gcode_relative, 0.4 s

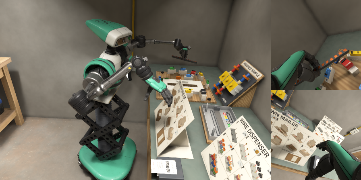R 431 -406 310, 0 0 -100, 100 0 0, 96, tips 15 -12 123, 21 106 124, 4 106 125, -13 107 122, -28 104 102. L 548 584 188, 9 19 -98, -41 -89 -21, 7, tips 15 -35 124, 23 -57 125, 7 -57 125, -10 -43 56, -22 -41 51. Base. Camera 506 -1229 826, -19 85 -49, 97 23 3

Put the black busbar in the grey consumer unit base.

T2 G91 G1 X1.0 Y1.0 Z-0.3 A0.5 B-0.1 C-0.3 S0.0
